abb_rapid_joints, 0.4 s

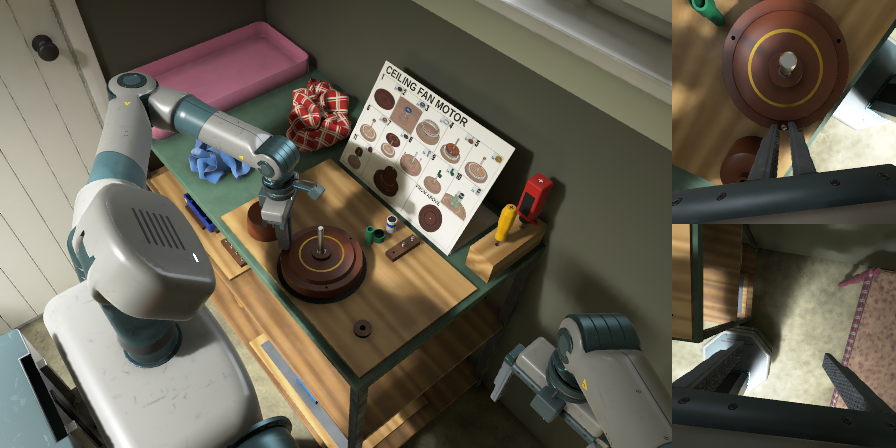R joints -30 125 36 127 -65 72 -127, 448 -336 245, 0 0 -100, 0 -100 0, 128. L joints 83 65 -91 134 -97 87 -161, 430 312 66, 0 0 -100, -77 -64 0, 16. Torso joints 663. Base. Camera 28 -390 1075, 40 51 -76, 79 -62 0
T_ROB_R: MoveAbsJ [-29.9,125.3,35.5,127.3,-65.2,72.4,-126.9], vmax, fine, tool0;
T_ROB_R: g_MoveTo 128.0;
T_ROB_L: MoveAbsJ [83.0,65.1,-91.5,134.0,-97.5,86.5,-161.2], vmax, fine, tool0;
T_ROB_L: g_MoveTo 16.0;
Set_torso [662.6];
Set_base [0.0,0.0,0.0];

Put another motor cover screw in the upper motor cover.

T_ROB_R: MoveAbsJ [-30.0,125.4,35.5,127.2,-65.2,72.4,-127.0], vmax, fine, tool0;
T_ROB_L: MoveAbsJ [85.9,57.4,-88.4,123.7,-93.0,89.4,-157.5], vmax, fine, tool0;
T_ROB_L: g_MoveTo 20.0;
